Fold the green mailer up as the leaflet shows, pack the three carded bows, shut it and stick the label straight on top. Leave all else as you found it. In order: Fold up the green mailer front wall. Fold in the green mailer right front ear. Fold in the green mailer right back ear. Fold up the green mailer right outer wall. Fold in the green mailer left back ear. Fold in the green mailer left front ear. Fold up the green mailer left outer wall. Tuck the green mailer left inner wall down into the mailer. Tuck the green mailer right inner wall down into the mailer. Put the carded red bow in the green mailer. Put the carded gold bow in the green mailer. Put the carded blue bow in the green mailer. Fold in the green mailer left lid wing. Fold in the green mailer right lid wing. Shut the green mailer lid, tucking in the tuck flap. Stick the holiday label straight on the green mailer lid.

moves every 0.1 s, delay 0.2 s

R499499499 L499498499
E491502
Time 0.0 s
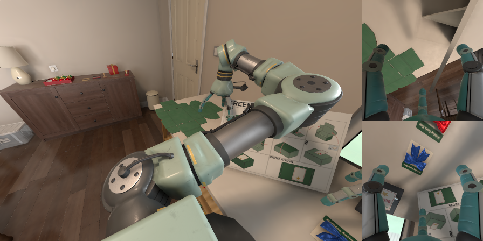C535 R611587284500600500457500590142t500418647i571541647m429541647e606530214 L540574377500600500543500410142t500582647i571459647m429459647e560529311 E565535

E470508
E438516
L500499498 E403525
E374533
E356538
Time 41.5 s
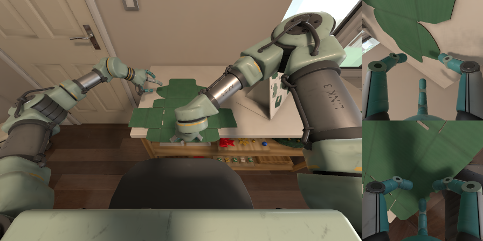C552 R502617324496593537508538408044t500470633i526515632m474515633e560528325 L458606402557566549444575464073t500545647i539478647m462478647e393569310 E500552

R502511499 L509514503
R502514499 L509515503
R501513499 L506509502
R501512499
R501511498 L503499499
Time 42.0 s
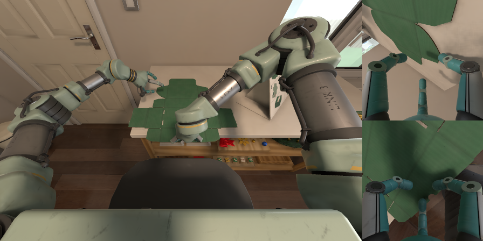C552 R502620324496593537508538408044t500470633i526515632m474515633e560530325 L460610403557566549444575464073t500545647i539478647m462478647e395570311 E500552

R501508499 L510498502
Ri500501501m500501500 L520498506
Ri500502502m500502501 L527497510
L530497511
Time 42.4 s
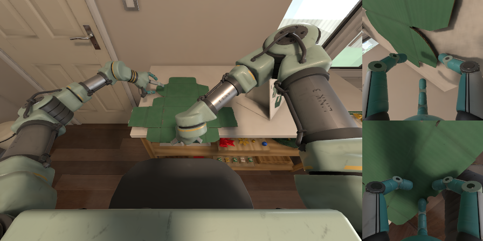C552 R502623324496593537508538408043t500470633i526514631m474514632e560533326 L461611403557566549444575464073t500545647i539478647m462478647e396571311 E500552

Ri501502503m500502501 L529497510
R500500499501499500500m500502501 L527498509
R500494499m500503501 L520498506
R500488499i502503503
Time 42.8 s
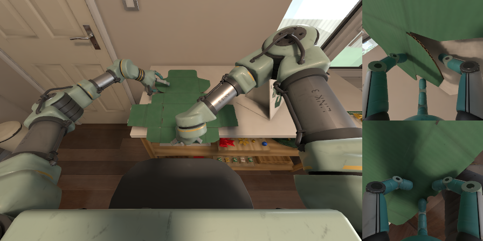C552 R502624324496593537508537408043t500470633i525514631m474514632e560533326 L469610407557566549444575464073t500545647i539478647m462478647e404571315 E500552

R500481499
R501478502501500500500i502502502m500499500 Lt500500499
R501480518508500501500i500499500e505483495
R502485537515500501500i499499499e503487496
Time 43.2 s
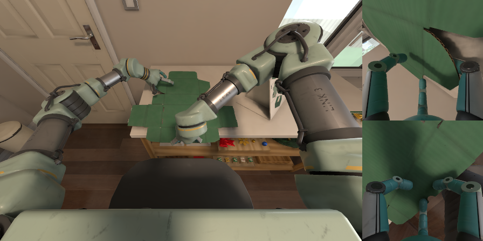C552 R502621324496593538509538408045t500470633i526516634m474517633e560531325 L474611409557566549444575464073t500545647i539478647m462478647e408570317 E500552

R503489553521500502500e500492497 Lt500499500
R503493557522500502500i499499499
R502501548519500502500
R502510533514500501500
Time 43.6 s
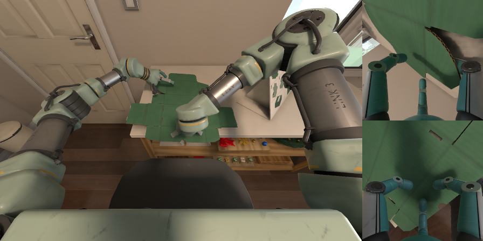C552 R502616333495587549508549413045t500470633i526516634m474516633e561526324 L474610409557566549444575464073t500545646i539478647m462478647e408570317 E500552

R501514518509500501500
R501513507
R500510502
R500509500
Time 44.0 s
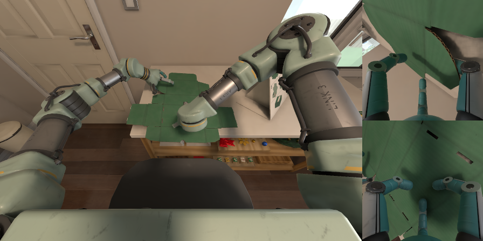C552 R503618347493577563507563423044t500470633i526515633m474515633e560529325 L474610409557566549444575464073t500545646i539478647m462478647e408570317 E500552

R500507499i501501500
hold
Ri501503501
Rm499502501
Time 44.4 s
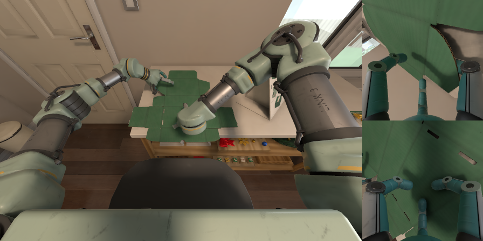C552 R503620348493576565507565424042t500470633i526513632m475514632e559532326 L474610409557566549444575464073t500545646i539478647m462478647e408571317 E500552

Ri500505502m498503502
Lt500501500
Ri500506502m498504502 L501498498501502501500
L502497497504506503500
Ri500507502 L503496496507511505500
Ri500507503m498504503 L505495495509516507500t500499500
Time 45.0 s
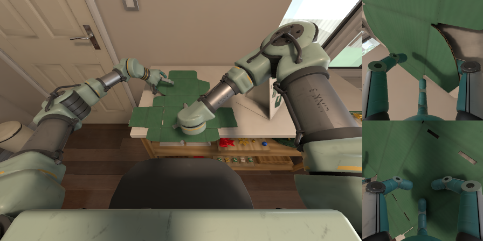C552 R502620348493576564507565424042t500470633i526513632m475513632e559532326 L474610409557566549444575465073t500546646i539478647m462478647e408571318 E500552

Rm498505503 L505493494510518508500
Ri500507503m497505503 L505491492511520508500
L504489490512520508500t500498500
Ri501508502 L503486488513520508500
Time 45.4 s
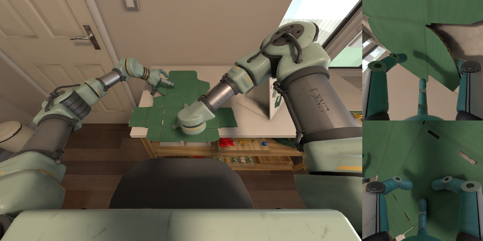C552 R503620348493576564507565424043t500470633i526513632m475514632e559532326 L475610408560565546435574480074t500546646i539478647m462478647e408571318 E500552

L502484486513520508500
L501482485513520508500
R501504499m497505502 L500482485513520507500
Ri501508503 L501482484513520507500
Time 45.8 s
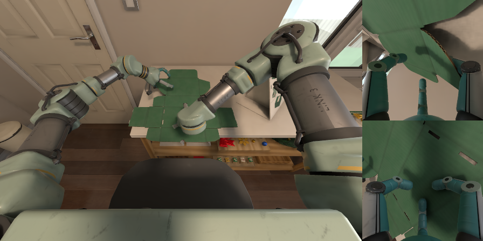C552 R503620348493576564507565424043t500470633i526514632m475514632e559532326 L476606404564565541427569505073t500545647i539478647m462478647e406569317 E500552

Ri501509503m496505503 L500483484513520507500
L499482482513520507500
L498482481513520506500
Rm496506503 L498482480513520505500t500498500
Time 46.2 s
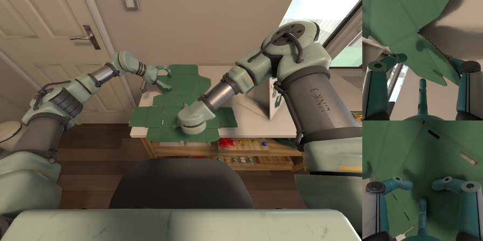C552 R503620348493576565507565424043t500470633i526514632m474515632e559531326 L476601400567564536426560530073t500545647i539478647m462478647e403567316 E500552

Ri501510503 L497483479514520504500
L497484478514520504500
Ri502510504 L496483477514520504500
L496483476513520504500
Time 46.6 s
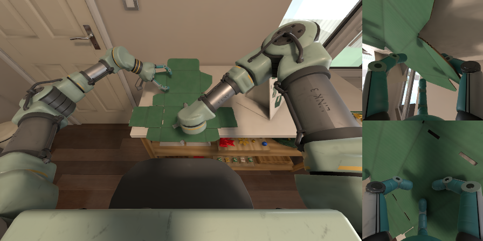C552 R503620348493576565507565424043t500470633i526514632m474515632e559531326 L476596394571563530432550554073t500546647i539478647m462478647e400565315 E500552

L495483473513520503500
L495484471513521502500
L494485469514521501500t500497500
Rm496505503 L494485467514521501500
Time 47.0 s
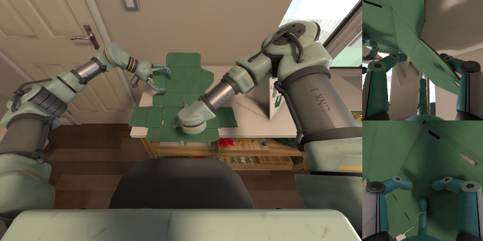C552 R503620348493576565507565424044t500470633i525515632m474515633e559531326 L474591386574562524445538574073t500546647i539478647m462478647e395563312 E500552

Ri503510503 L494487464515520501500
L495489461516519502500
L495493458517517502500
Ri503509503 L495496455518516503500
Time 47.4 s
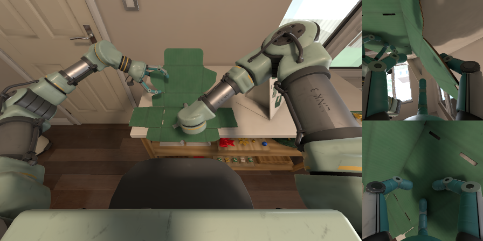C552 R503620348493576565507565424044t500470633i526515633m474516633e559531326 L472587376578560516463524590073t500545647i539478647m462478647e389563308 E500552

Rm495504502 L495500452518515503500
L496504448518515503500t500497499
L496509445516513503500
L497514444513510502500
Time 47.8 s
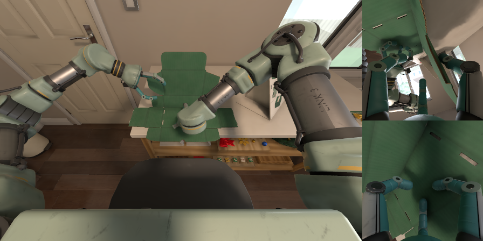C552 R503620348493576565507565424044t500470633i526516633m474516633e559532326 L471585362579560514480505598073t500545647i539478647m462478647e381564301 E500552

Rm495503502 L498516448509507501500
Ri504508503 L500516454
L499511471
L495501493
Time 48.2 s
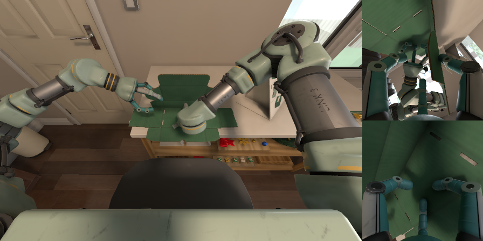C552 R503620349493576565507565424044t500470633i526516633m474516633e559532326 L469589345579560514492488599073t500544646i539478647m462478647e372566290 E500552

L490492514499500500500
Rm497503502 L484486527498499500500
L479485532497498500500t500499500
L473486533496497500500
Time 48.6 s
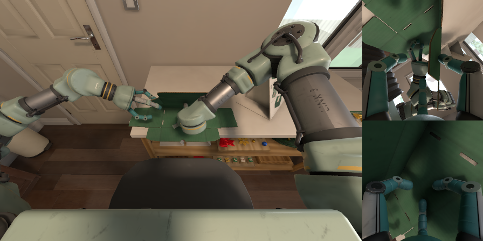C552 R503620349493576565508565424045t500470632i526515633m473515633e559532326 L468591340579560513493487599072t500544646i539478647m462478647e370567287 E500552

L469488531494496499500
Rm498503502 L467490530493495499500t500500501
L472491524494495499500
L483494515t500501500
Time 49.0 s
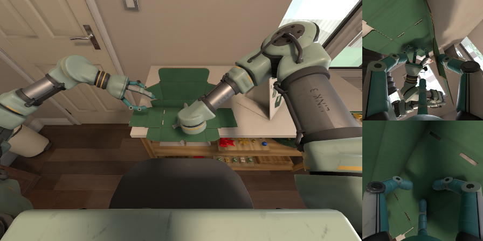C552 R503620349493576565508565424045t500470633i526515633m473515633e559532326 L460587351579560513491491599072t500544646i539478647m462478647e371565289 E500552

hold
Rm498502502 L499498502
hold
hold
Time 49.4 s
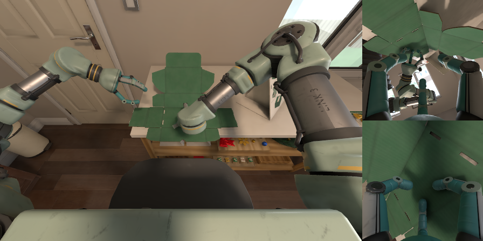C552 R503620348493576565508565424045t500470633i526515633m473515633e560532326 L453585357579560513487496599073t500544647i539478647m462478647e371563289 E500552

hold
hold
Rm499502502
Ri504508502 L501499500
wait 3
R500493496499502500500 L508501499492491501500t500496496i496502496m504502495
R499483493498503500500e498486497 L514503499484482502500t500491492i490506487m511506486
R500481480497503500500e495483496 L520504498478475503500t500488488i489506487
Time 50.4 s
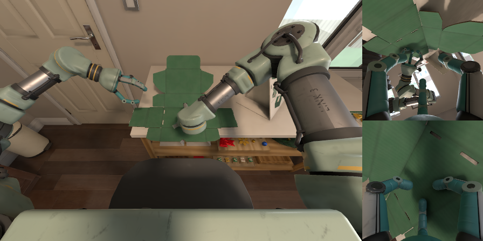C552 R503620348493576565508565424044t500470633i527515633m474515633e560532326 L453585357579560513486496599073t500545647i539478647m462478647e372563290 E500552

R502485467495504500500i499500500m501499499e493486497 L523504498476472504500t500488490i491505491m509505491
R505493455493504500500i497494498m501498498e492493498 L523503498476471504500t500492494i491505497m509505497
R506498451492504500500i497493498e491498500 L524504498475471504500i491505499m509505499e512487518
R507501450492504500500e491500501 L523504499475471504500t500497499i495503499m505503499
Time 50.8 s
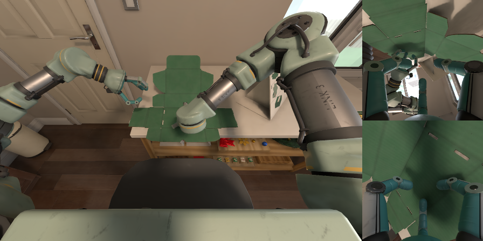C552 R503616343495578562505562422050t500470633i529522635m473517635e558527325 L457587357574565518465515592046t500532635i527484634m473484634e372562291 E500552

R507502451492504500500e488503501 L523505499475471504500t500496500i495503500m504503500
R506508454493504500500 L523504499475471504500t500494500m503502500
R505515460493503500500 L523504499475471504500t500494500
R503524472 L523504499475471504500
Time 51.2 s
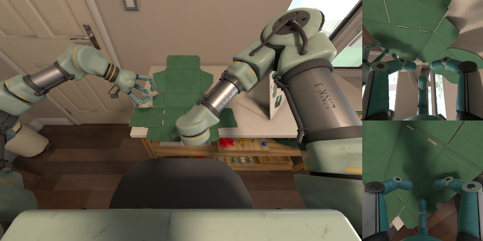C552 R505616328498583556502556417045t500470633i527516633m474515633e555526325 L464589357565573521438535570031t500526633i519489633m481489632e376558296 E500552

R503530486 L523505500475471504500t500500499i497501498m502501499
R507525499 L523505500476470504500t500497498i494504496m506503497
R511515509 L523505500476470504500t500499499i498501499m502501499
R515505514 L523504499476471504500t500497499i497502498m504502498
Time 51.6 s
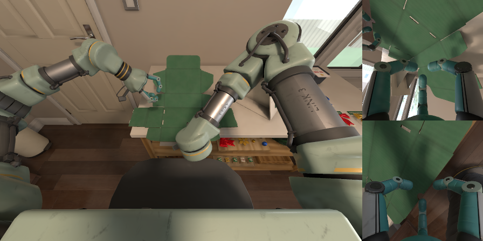C552 R506622318499586551500551414044t500470633i527515633m474515633e550533326 L471591357555581519419547535023t500521633i516490633m483491632e384554304 E500552

R516500515 L523504499475471504500t500500501i503498502m497498502
R512499511 L523504500475471504500
L524506501476472504500
R503499502t500499501 L527516506478475503500
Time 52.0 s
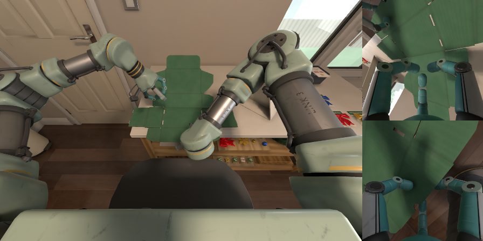C552 R509626321499586550500550414044t500470632i527515633m474515633e555536327 L477593357547587512412548494016t500518631i513492631m487492631e393552311 E500552

L530529510482479503500
L531545515488486502500
L528554516
Rt500499500i499499499m501500499 L519553512
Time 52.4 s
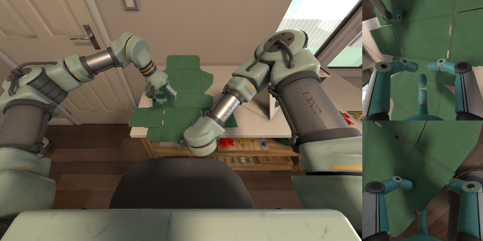C552 R511626323499586550499550414045t500470633i527515633m474515633e558535327 L485598359542591502418539458021t500519632i516491632m484490633e404553318 E500552

Rt500501499i496498498m504498498 L510546506
Rt500502499i495497498m505497498 L504532502
L501521499
R500499499t500502499i497498499m503498499 L501512499
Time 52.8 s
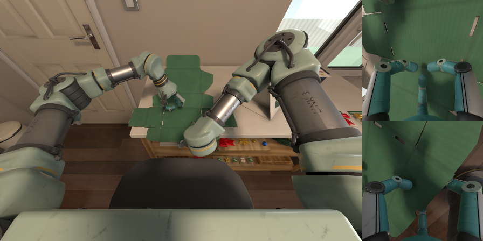C552 R511626323499586550499550414043t500469633i525515632m475515632e557535327 L492614363541591499421535450021t500519632i516491632m484490633e412562321 E500552

Rt500504499i496497499m504498499 L500510499
Ri497498500m503499500 L500508499
R500498499500501500500t500502500i499499500m501499500 L500508499
R500489500500502500500i500500501m500500501e502491498
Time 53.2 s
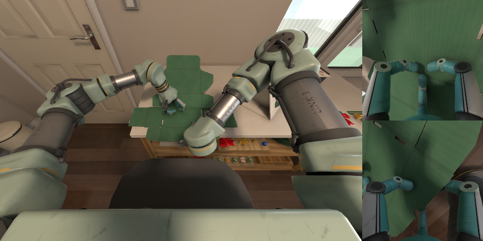C552 R511626323499586550499550414036t500471632i522513631m479512631e557535327 L492621364541591500421535450021t500519632i516491632m484490633e413566320 E500552

R501479501499503501500t500500501m499500501e510482496 Lt500501502
R501469506497506503500t500498501i504502501m496502501e521476493
R502466510494508505500t500497501i506503501m494503501e533477491 Lt500503503
R502466517491510506500m493502500
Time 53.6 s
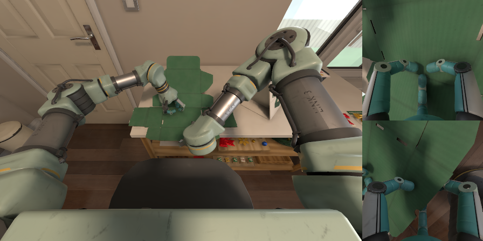C552 R511624324500586550498550414035t500473632i521513632m479513632e558533327 L492621364540592500420535450020t500517631i516491632m484490633e413566321 E500552

R502468523490510506500i505502500m494500500 Lt500505503
R501473530489508504500i502500500m495498499 Lt500505504
R500479535489505503500i500499500 Lt500506504
R499487539488503502500
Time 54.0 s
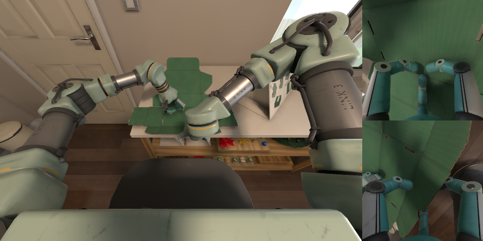C551 R511614328500590543488543411046t500470633i527516633m475519633e568527324 L492621364539592500420534450020t500517631i516491632m484490633e413566321 E500552

R499494540488502502500i498499500m497495500 Lt500506504
R499502539489501502500i499500500
R500509538490500501500m497494500 Lt500506504
R501515534492500501500m497493500
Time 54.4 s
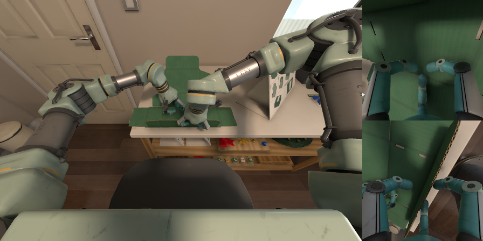C552 R511610338500595531483531406046t500470633i527515633m474520632e575526322 L492621364540592500420534450020t500518632i516491632m484490633e413566321 E500552

R501516528m497493500 Lt500506503
R501505512499501500500m497493501e496503502 Lt500507503
R500490496502501500500m498494501
R500475484505501499500
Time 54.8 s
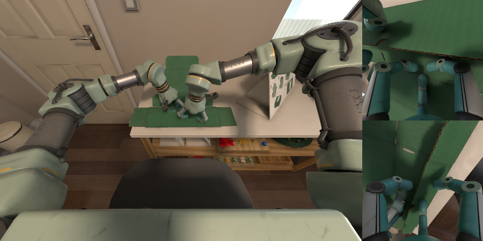C552 R511613349499598522482521404045t500470633i526515633m473516632e576531323 L492621364540592500420534450020t500518632i516491632m484490633e414566321 E500552

R500466478507500499500
R500459479507500499500 Lt500507504
R500457483506500500500m500498500 Lt500508504
R500467489
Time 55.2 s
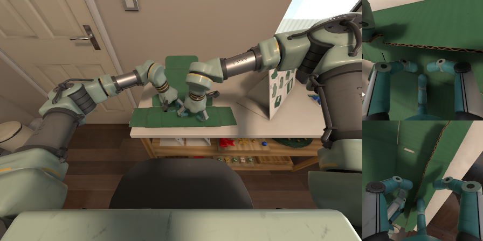C552 R511608346499597525482524405045t500470633i526515633m471512633e577526321 L492621364540592500420534450021t500518632i516491632m484490633e414566321 E500552

Rm503503500
Rm503504500
Rm502504500 Lt500508504
hold
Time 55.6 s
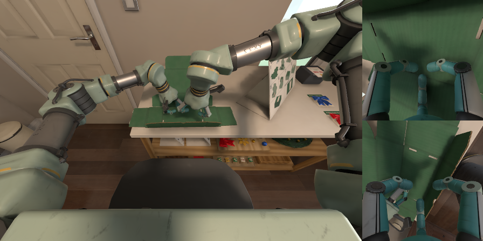C552 R511597342499595530482530406045t500470633i526515633m472511633e578518318 L492621364540592500420535451021t500518632i516491632m484490633e414566321 E500552

hold
hold
Lt500509504
R499499499
hold
L499507497
R499499499
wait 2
R512497494493504508500t500496503i506504507m494504507
R524495489486507517500t500491510i509505512m491506512
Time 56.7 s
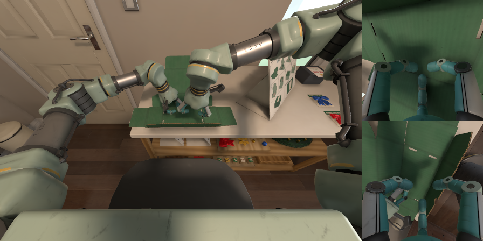C552 R511597342499595530482529406044t500470633i526515633m474515633e578518318 L492621364540592500420534451021t500519632i516491632m484490633e414566321 E500552

R535493484480510525500t500487513i509505511m491506511 Lt500509504
R539493482478511528500i507504507m493504507
R540493482477511529500
R539493482477511529500
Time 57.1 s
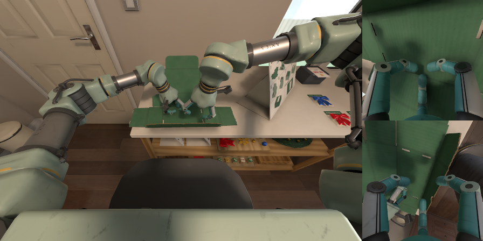C552 R516596339488597519473515405064t500461642i535520643m465520644e591523315 L493621364540592500420535450021t500519632i516491632m484490633e414566321 E500552

R538493482477511529500
R538494482477511528500t500499499
R538494481477511528500t500499500 Lt500508504
R537498481478511528500
